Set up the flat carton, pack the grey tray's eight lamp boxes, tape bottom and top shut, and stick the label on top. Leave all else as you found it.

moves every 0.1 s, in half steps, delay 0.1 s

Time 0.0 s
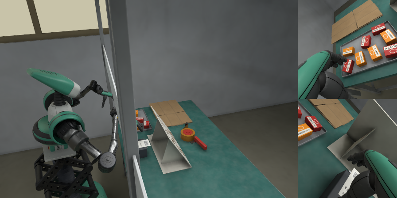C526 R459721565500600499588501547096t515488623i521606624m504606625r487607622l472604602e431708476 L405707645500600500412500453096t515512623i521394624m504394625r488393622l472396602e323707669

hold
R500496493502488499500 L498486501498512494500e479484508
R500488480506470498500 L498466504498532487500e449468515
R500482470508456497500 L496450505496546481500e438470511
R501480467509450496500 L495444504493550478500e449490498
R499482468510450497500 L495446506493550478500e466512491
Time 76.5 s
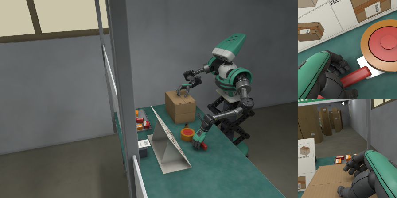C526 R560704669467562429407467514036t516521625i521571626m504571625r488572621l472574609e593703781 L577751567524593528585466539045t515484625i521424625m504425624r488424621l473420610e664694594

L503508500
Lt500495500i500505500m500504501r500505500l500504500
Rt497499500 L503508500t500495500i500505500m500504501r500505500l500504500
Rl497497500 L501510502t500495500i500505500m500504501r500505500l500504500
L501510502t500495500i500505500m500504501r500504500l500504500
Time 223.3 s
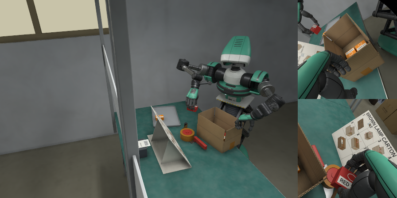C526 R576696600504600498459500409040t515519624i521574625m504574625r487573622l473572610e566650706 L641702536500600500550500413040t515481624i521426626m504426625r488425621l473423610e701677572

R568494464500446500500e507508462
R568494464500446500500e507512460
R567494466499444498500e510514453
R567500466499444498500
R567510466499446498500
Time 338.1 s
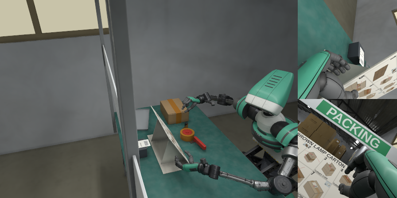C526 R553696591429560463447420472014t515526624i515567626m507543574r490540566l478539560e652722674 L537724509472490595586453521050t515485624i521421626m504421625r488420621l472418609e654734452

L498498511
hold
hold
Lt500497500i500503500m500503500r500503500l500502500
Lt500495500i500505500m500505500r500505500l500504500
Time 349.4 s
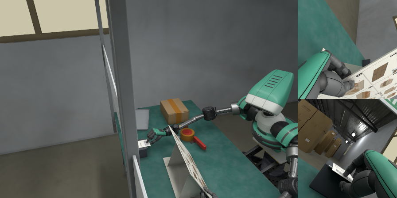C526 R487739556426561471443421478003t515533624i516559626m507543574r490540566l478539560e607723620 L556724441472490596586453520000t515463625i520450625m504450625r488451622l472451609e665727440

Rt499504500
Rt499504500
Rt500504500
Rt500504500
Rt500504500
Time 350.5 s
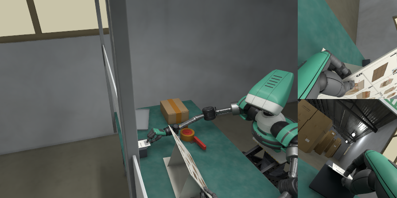C526 R487738556426561471443421478000t515543623i516558625m507543572r490540563l479539557e607723620 L556724441472490596586453520000t515463625i520450625m504450625r488451622l472451609e665727440

Rt500503499i501492498m500500497 Lt500484494i500506498
Rt500505498i501491497m500500497r500500497
Rt501507498i502490497m500500497r500501498l500501498
R500500500t501509497i502489496m500500497r500501498
R507492502i502488496m500500497r500501498l500501498
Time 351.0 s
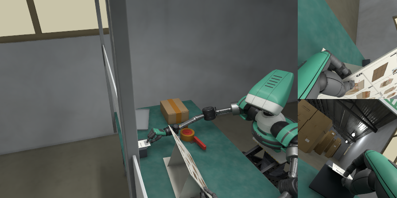C526 R487739556426561471443421478000t515541624i516557625m507544568r490540560l479539554e607723620 L556724441472490596586453520000t515463624i521450625m504450625r488451622l472451609e665727440

R515484504m500500497r500501498
R523478508i502488495r500501498l500501498
R532472509t501507497i502487495m500501498
R535470514t501508497r500501499l500501499
R541468515i501491497r499501499
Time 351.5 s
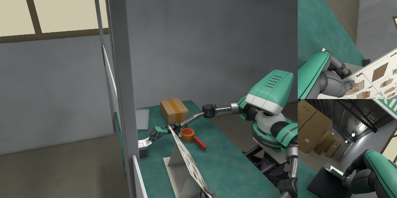C526 R492734558426561472443421478000t515543623i517554624m507544564r490542557l478541551e608719629 L556724441472490596586453520000t515463624i521450625m504450625r488451621l473451609e665727440

R550460520
R557454523e522464563
R565444524e527458567
R569434526e532456566
R572430527
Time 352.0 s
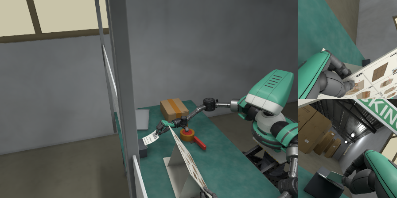C526 R506722563426561472443421478000t515543623i516554624m507545563r490542556l478541551e614711646 L556724441472490596586453520000t515463624i521450625m504450625r488451621l473451609e665727440

R568432524
R543454515
R516482505
R500496500
hold
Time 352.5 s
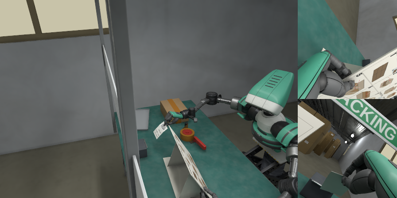C526 R517711568426561472443421478000t515543623i516554624m507545563r490542556l478541551e619706653 L556724441472490596586453520000t515463624i521450625m504450625r488451621l473451609e665727440

R504492502
R526460511
R551424519
R568402524
R569402526e541456539 L498502501
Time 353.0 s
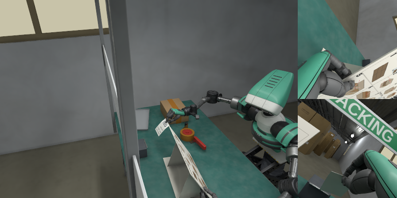C526 R524701570426561471443421478000t515543623i516554624m507545563r490542556l478541551e624702659 L556724441472490596586453520000t515463624i521450625m504450625r488451621l473451609e665727440

R567404527502500499500 L496500511
R569404526 L494500522
R568404524 L493498530
R563410525 L489498536
R542442516 L485498553
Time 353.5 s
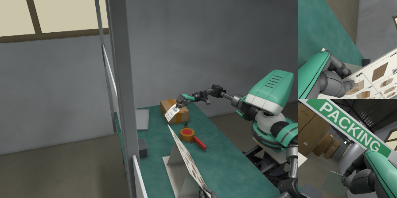C526 R540679576426561472443421478000t515543623i516554624m507545563r490542556l478541551e632695665 L555724444472490595586453520000t515463624i521450625m504450625r488451621l473451609e666728440

L479498570
R500498500 L479498580
L479498575
L488498551500500500500e501504502
hold
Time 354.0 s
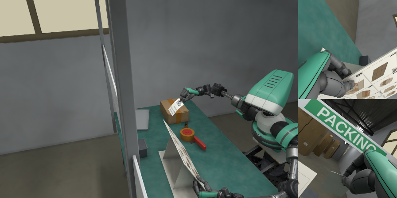C526 R545671578427562472442421478000t515543623i516554624m507545563r490542556l478541551e634693666 L550724461472490595586453520000t515463624i521450625m504450625r488451622l472451610e667732442

hold
hold
L491498532
L482498563
L479498585
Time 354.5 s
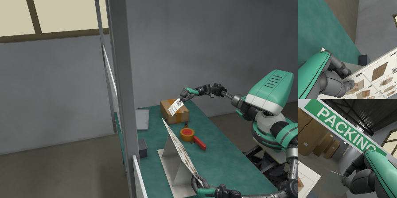C526 R545671578427562472442421478000t515543623i516554624m507545563r490542556l478541551e634693666 L548724467472490596586453520000t515463624i521450625m504450625r488451622l472451610e666733443

L479498583
L479498583
L481498581e481500514
L481496581e478498514
L479498580e477498517
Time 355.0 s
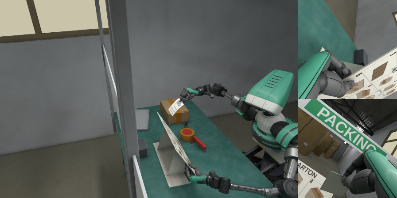C526 R545671578427562472442421478000t515543623i516554624m507545563r490542556l478541551e634693666 L543723488472490596586453520000t515463624i521450625m504450625r488451622l472451610e661734446

L479500583500500500500t501485495e473498520
L478498578
L485500563
L489498546
L494502532
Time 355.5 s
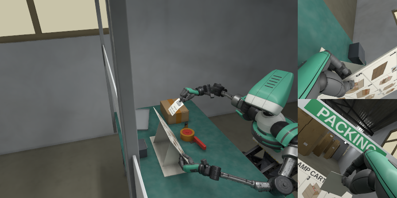C526 R545671579427562472442421478000t515543623i516554624m507545563r490542556l478541551e634693666 L538724507472490596586453520000t515463624i521450625m504450625r488451622l472451610e655734451

L493500525
L496500515
hold
L501498502
hold
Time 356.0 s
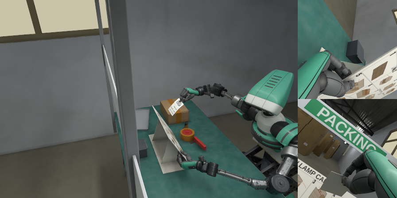C526 R545671578427562472442421478000t515543623i516554624m507545563r490542556l478541551e634693666 L537724511472490595586453521000t515463624i521450625m504450625r488451622l472451610e654734453

Lt501489496i500505498m500502499r500502499
Lt500496499i500502500m500501500r500501500
Lt500501500i500499500m500499500r500499500l500499500
Lt500501500
Lt500502500i500498500m500498500r500498500l499498500
L500500500t500502500i500497500m500497500r500497500l500497500
Lt500505500i500492500m500492500r500492500l500492500
Lt500510500i500485501m500488500r500487500l500483500
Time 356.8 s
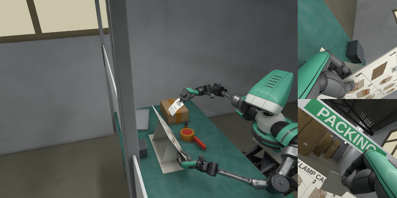C526 R545671579427562472442421478000t515543623i516554624m507545563r490542556l478541551e634693666 L537724511472490595586453521007t515467625i521445626m504445625r487446622l472447609e654734453

Lt500514500i500482500m500488500r500483500l500482500
Lt500517500i500482500m500487500r500482500l500480500
Lt500513500i500487499m500485500r501488500l500485500
Lt500507499m500487500r500490500l500489500
Lt500502500
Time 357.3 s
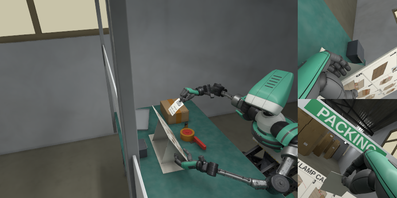C526 R545671579427562472442421478000t515543623i516554624m507545563r490542556l478541551e634693666 L537724511472490595586453521048t515486624i521422625m504424625r488424622l472420610e654734453

hold
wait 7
L500498500
L502498496
L506498478
L511500454
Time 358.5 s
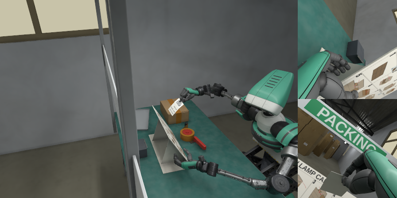C526 R545671579427562472442421478000t515543623i516554624m507545563r490542556l478541551e634693666 L537724509472490595586453521051t515486625i521421625m504421625r487421622l472418610e654734452

L513500440
L515500439
L515500439
L514500445
L509500466
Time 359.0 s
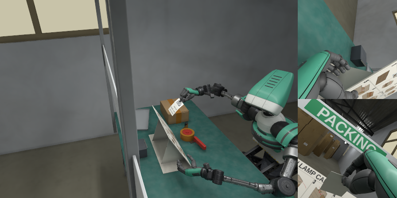C526 R545671579427562472442421478000t515543623i516554624m507545563r490542556l478541551e634693666 L541724494472490595586453521051t515486625i521421625m504421625r487421622l472418610e659734448

L503498488
hold
hold
hold
hold
L514492492487514510500
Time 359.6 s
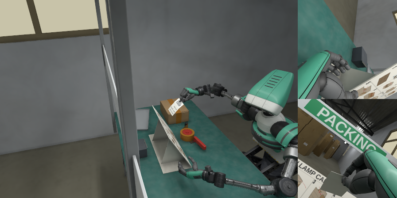C526 R545671579427562472442421478000t515543623i516554624m507545563r490542556l478541551e634693666 L541724493472490595586453520051t515486625i521421625m504421625r487421622l472418610e660734448

L525486487474528519500
L530480480466534525500
L529482486465534523500e482470499
L528480487465534523500
L528480491466534525500
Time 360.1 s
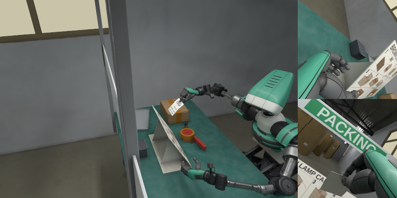C526 R545671578427562472442421478000t515543623i516554624m507545563r490542556l478541551e634693666 L548721489496511599596472507051t515486625i521421625m504420625r487421622l472418610e656729448

L528480494466536525500
L528480497465536523500
L526480501467534522500
L525480507468534524500
L524480509466536525500
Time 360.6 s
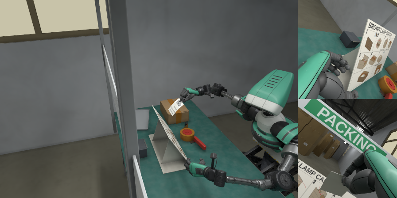C526 R545671579427562472442421478000t515543623i516554624m507545563r490542556l478541551e634693666 L556717488520541589598492482051t515486625i521421625m504420625r487421622l472418610e650721450

L524480512465536523500
L523478515465534523500
L521478519466534525500
L521480522466534525500
L522480523466534525500
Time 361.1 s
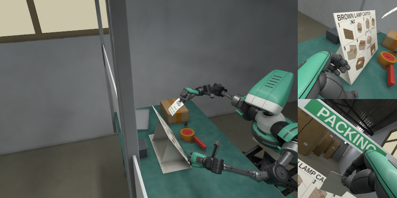C526 R545671578427562472442421478000t515543623i516554624m507545563r490542556l478541551e634693666 L562714490531568567590502456051t515486625i521421625m504420625r487421622l472418610e646713453

Ri502490496r500501499 L520480527466536525500
L520482530468536524500
L521482535468534524500e490468507
L520482537465534523500e494474509
L519482539466534525500e491474512
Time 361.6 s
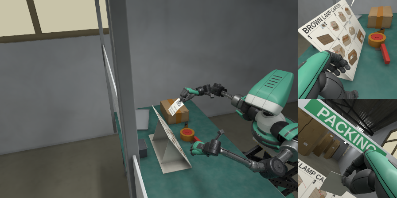C526 R545671579427562472442421478000t515543623i517554624m507545563r490543556l478541551e634693666 L567711496529590533571503430051t515486625i521421625m504420625r487421622l472418610e643706455

L518484541468534524500
L516482543468534524500
L516484543469532523500
L510490527479520515500
L504496509492508506500
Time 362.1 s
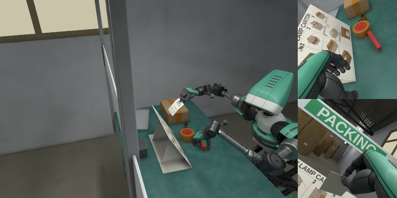C526 R545671579427562472442421478000t515543623i517554624m507545563r490543556l478541551e634693666 L571707506512599496546491412051t515486625i521421625m504420625r487421622l472418610e640700459

hold
hold
R500496500 L501496502
R504482502e495506496 L504484502500500500500e497502512
R508462501500500503500e488508491 L507464502e496494528
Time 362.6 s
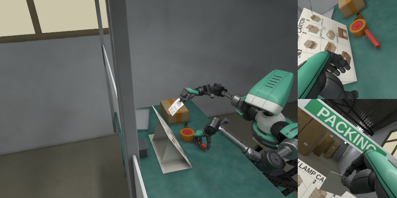C526 R545671578427562472442421478000t515543623i517554624m507545563r490543556l478541551e633693666 L571706506511599494545490411051t515486625i521421625m504420625r487421622l472418610e639700460

R507448502e487504485 L506450501498500501500e499478538
R504446502e485502479 L504448502e501466542
R498458501e487506475 L500460500e503466538
R494478499e487516472 L496478498e502476533
R490498500500500497500e484534472 L494498499500500497500e499496526
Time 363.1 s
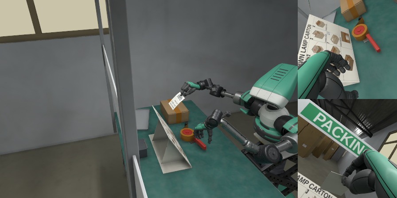C526 R546659579426561471444421478000t515543623i517554624m507545563r490543556l478541551e630695661 L572694506510599494545490411051t515486625i521421625m504420625r487421622l472418610e640693470

Rt502508497e487532480 L496508501e496506515
R496506498
hold
hold
hold
